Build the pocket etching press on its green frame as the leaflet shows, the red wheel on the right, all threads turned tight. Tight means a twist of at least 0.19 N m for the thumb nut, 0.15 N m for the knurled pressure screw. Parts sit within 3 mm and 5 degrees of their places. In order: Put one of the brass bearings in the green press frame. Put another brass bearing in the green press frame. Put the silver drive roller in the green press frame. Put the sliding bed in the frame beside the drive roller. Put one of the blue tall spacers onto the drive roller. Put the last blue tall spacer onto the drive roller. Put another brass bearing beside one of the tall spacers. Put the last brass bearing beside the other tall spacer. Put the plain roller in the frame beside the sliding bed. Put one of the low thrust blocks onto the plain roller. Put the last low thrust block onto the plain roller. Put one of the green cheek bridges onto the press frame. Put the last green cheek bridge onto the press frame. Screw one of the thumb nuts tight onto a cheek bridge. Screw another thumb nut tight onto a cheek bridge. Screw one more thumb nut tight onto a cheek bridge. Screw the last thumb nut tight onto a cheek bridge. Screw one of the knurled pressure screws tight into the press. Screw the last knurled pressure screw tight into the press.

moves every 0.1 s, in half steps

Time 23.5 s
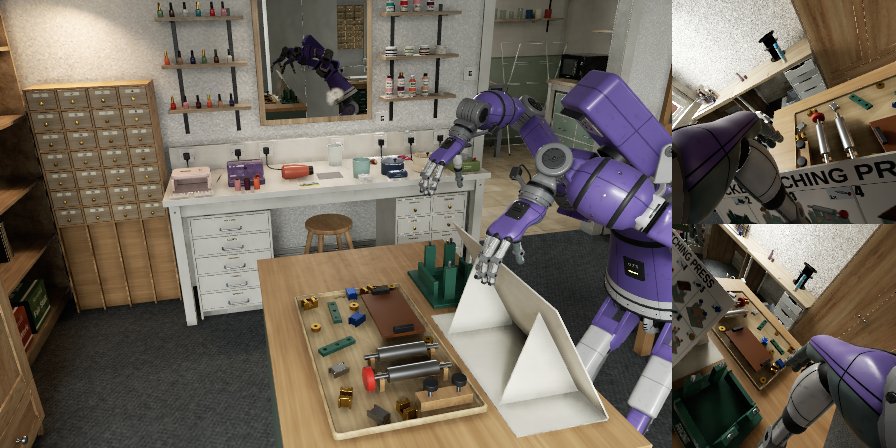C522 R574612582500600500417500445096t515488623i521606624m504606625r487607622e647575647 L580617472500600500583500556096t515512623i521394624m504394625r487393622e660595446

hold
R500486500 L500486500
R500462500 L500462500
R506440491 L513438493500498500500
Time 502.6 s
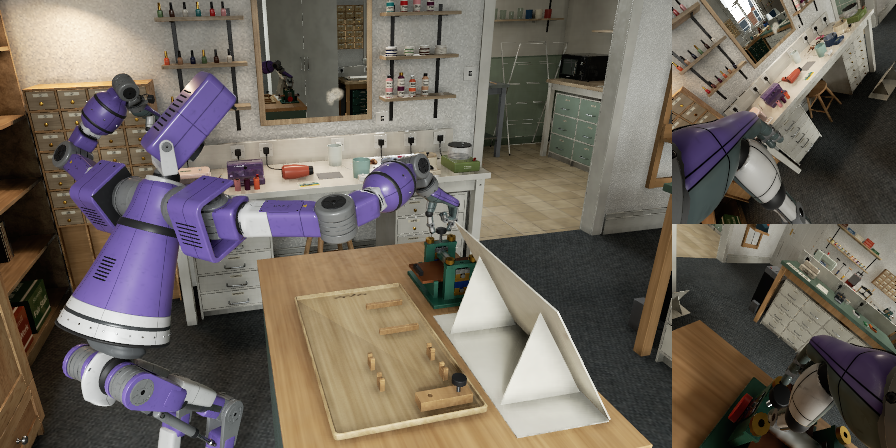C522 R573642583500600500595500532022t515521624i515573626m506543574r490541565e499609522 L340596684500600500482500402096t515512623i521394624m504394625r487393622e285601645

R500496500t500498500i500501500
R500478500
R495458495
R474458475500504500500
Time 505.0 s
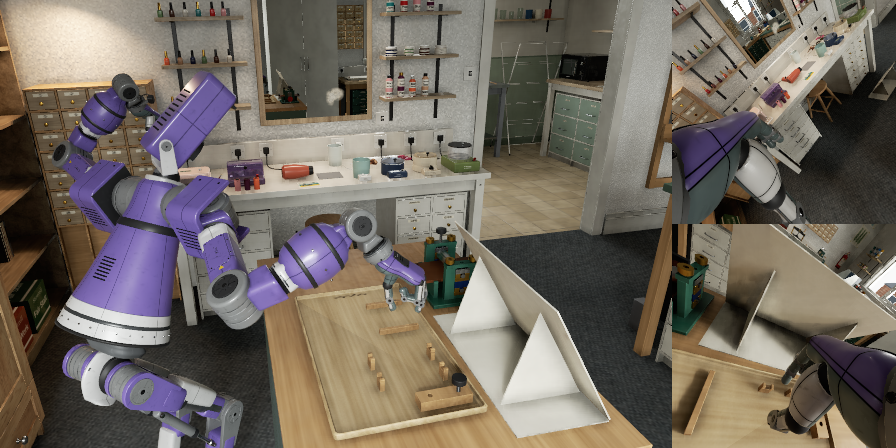C522 R537650486499600500599501483024t515519624i515574626m506543574r490540566e447632470 L340596684500600500482500402096t515512623i521394624m504394625r487393622e285601645

R552518406500512498500e524496507
R556516411500512498500e533488510
R557516411498512498500e542484514
R555516418498512498500e546482517
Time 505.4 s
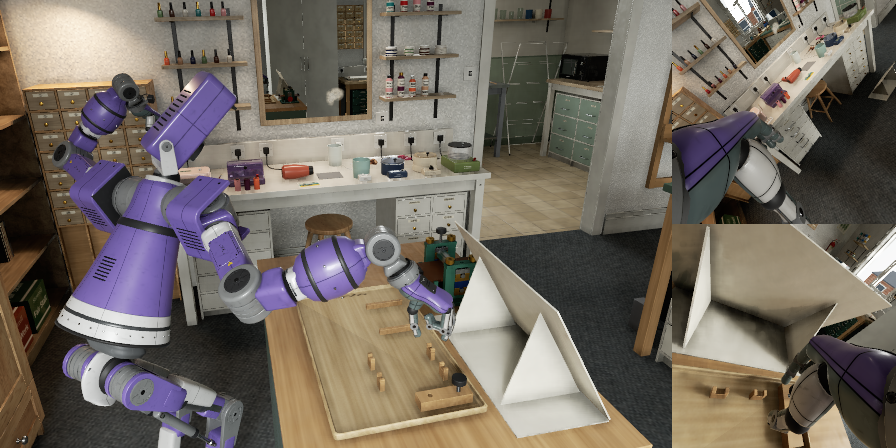C522 R548653465499600501597501475024t515519624i515574626m506543574r490540566e454629472 L340596684500600500482500402096t515512623i521394624m504394625r487393622e285601645

R550514423498512498500e549482521
R539510441498508498500
R529508460498506498500
R516504480
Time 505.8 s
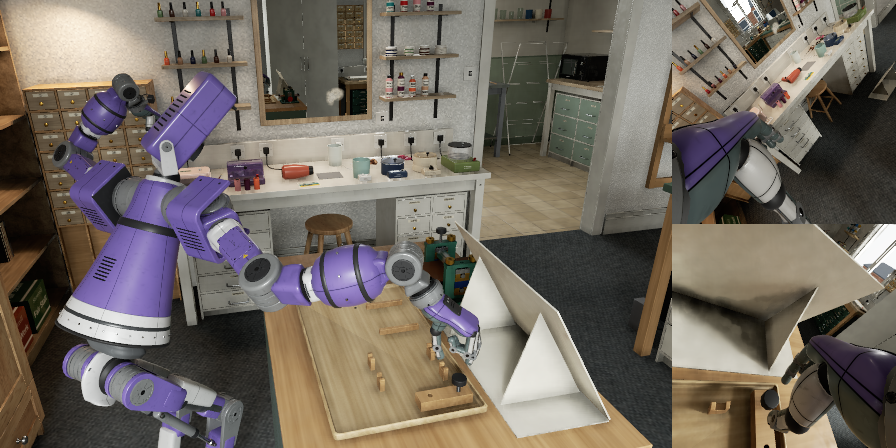C522 R556656452499600500595501468024t515519624i515574626m506543574r490540566e464626476 L340596684500600500482500402096t515512623i521394624m504394625r487393622e285601645

hold
R502498500
hold
R500502500
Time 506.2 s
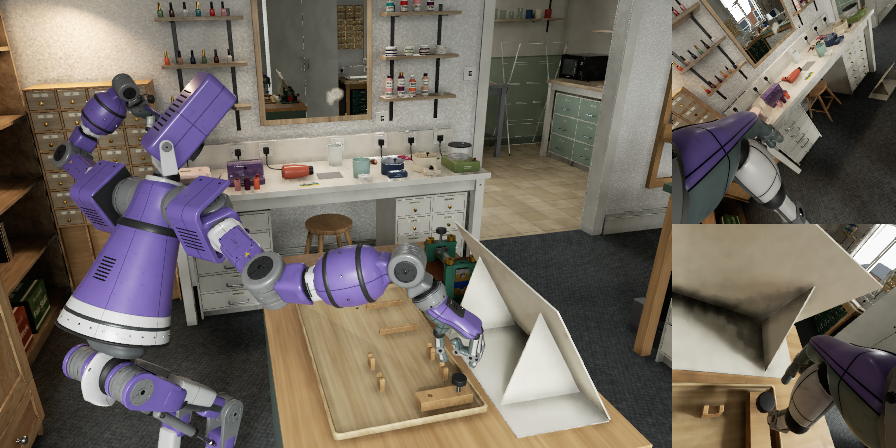C522 R557656451499600500595501468024t515519624i515574626m506543574r490540566e464625476 L340596684500600500482500402096t515512623i521394624m504394625r487393622e285601645

R504516501502500498500
R506530501
R506538501
R504538501
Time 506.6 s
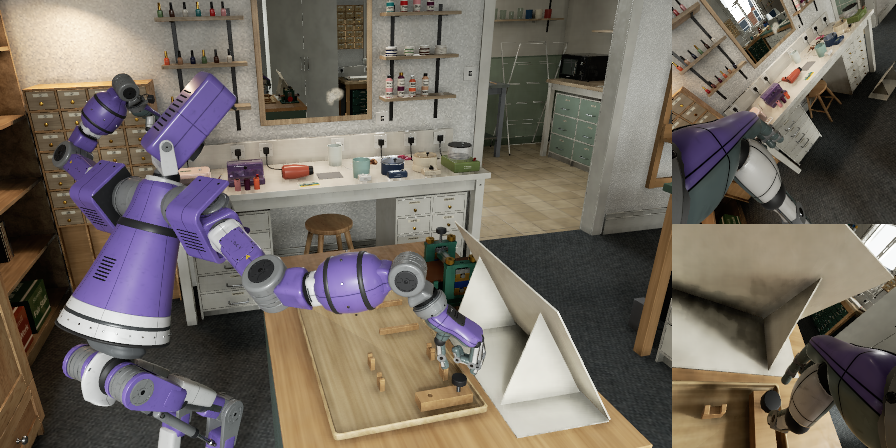C522 R558662451500600500595500468024t515519624i515574626m506543574r490540566e464628477 L340596684500600500482500402096t515512623i521394624m504394625r487393622e285601645

R500534500
R500528500
R500516500
hold
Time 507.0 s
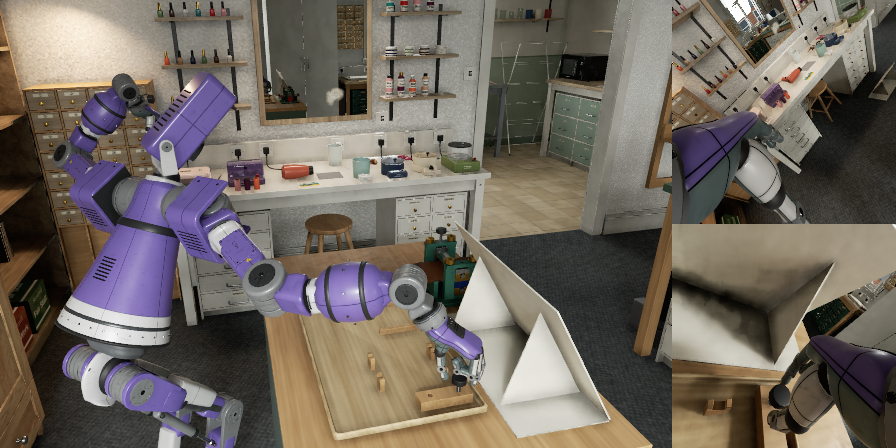C522 R558667451500600500595500468024t515519624i515574626m506543574r490540566e464630477 L340596684500600500482500402096t515512623i521394624m504394625r487393622e285601645

hold
hold
Rt500505500i500494500
hold
Rt500505500i500494500
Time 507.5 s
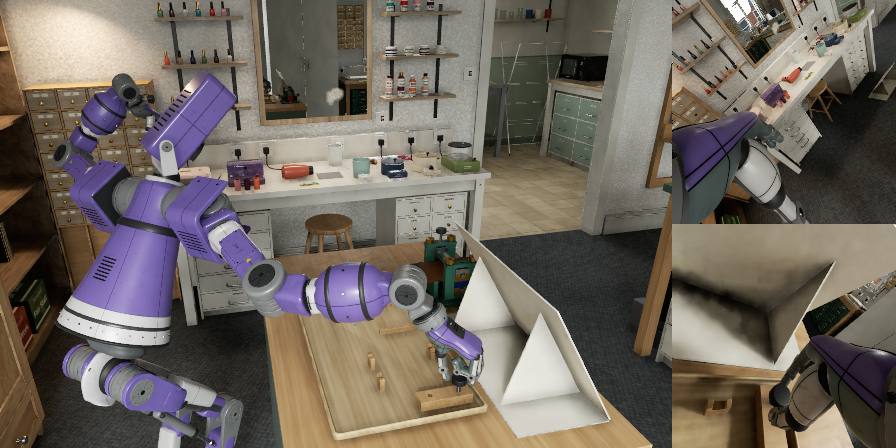C522 R558667451500600500595500468018t515524624i515569626m506543574r490540566e464630477 L340596684500600500482500402096t515512623i521394624m504394625r487393622e285601645

Rt500504500i500494500
Rt500503500i500494500
Rt500499500i500498499
Rt500504499i500494498m500500499r500501499
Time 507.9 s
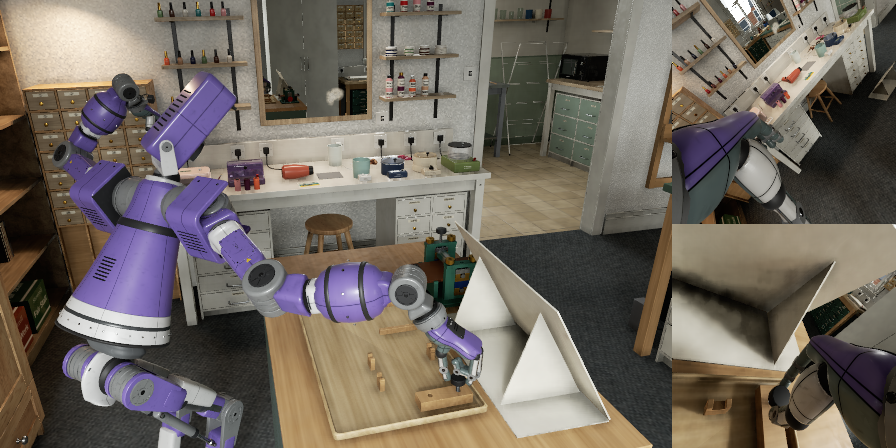C522 R558667451500600500595500468016t515524624i515566626m507543574r490540566e464630477 L340596684500600500482500402096t515512623i521394624m504394625r487393622e285601645

Rt501510498i501491497m500500497r501500497
Rt501513497i501490497
Rm500500497r500500497
Ri502489497m500500497r500500497
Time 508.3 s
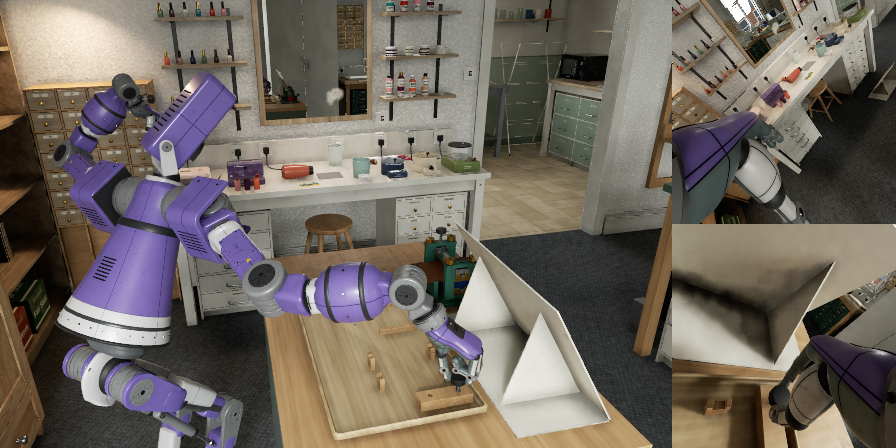C522 R558667451500600500595500468014t515526624i515565625m507544571r490540563e464630477 L340596684500600500482500402096t515512623i521394624m504394625r487393622e285601645

Rm500500497r500500497
Rm500500497r500500497
hold
Rm500500497r500501497
R500488500
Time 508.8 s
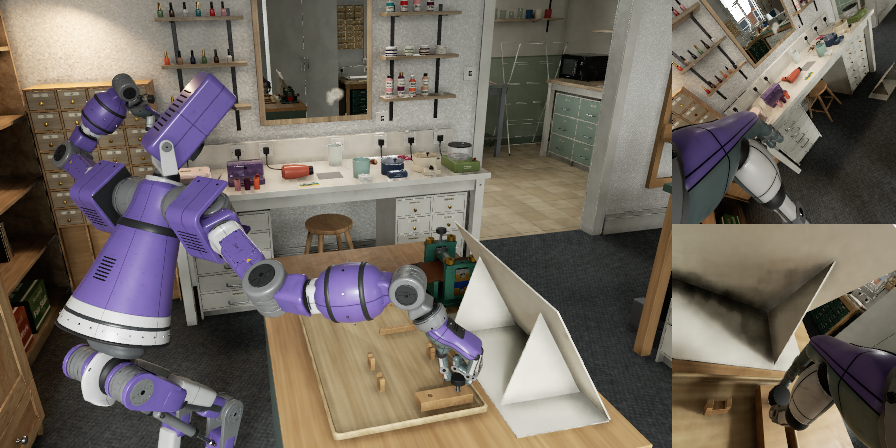C522 R558667451500600500595500468014t515526624i515565625m507544567r490540559e464630477 L340596684500600500482500402096t515512623i521394624m504394625r487393622e285601645

R500464500m500500497r500501498
R496442513500494500500
R491432536500486500500
R486438564500476500500m500501499r500501499
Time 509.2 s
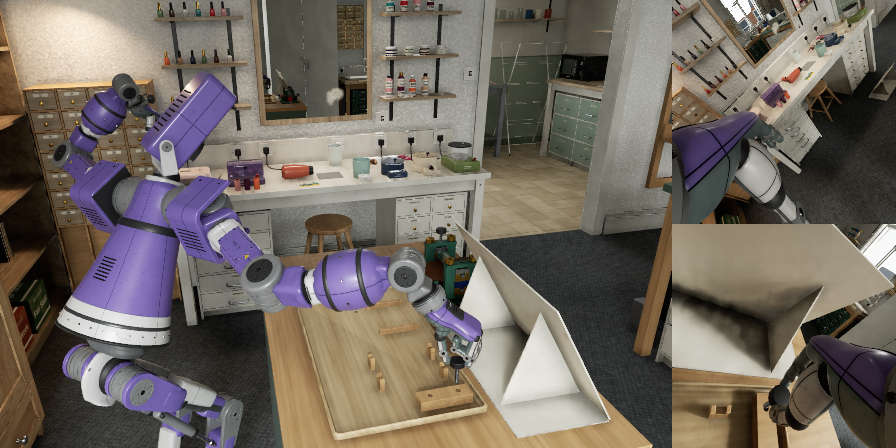C522 R557657454501600500596499473014t515526624i515565625m507544564r490541557e463626476 L340596684500600500482500402096t515512623i521394624m504394625r487393622e285601645

R483456589500464500500
R480472602500458500500e487514495
R479478606500458502500e489514498
R477478609500458502500e496512501
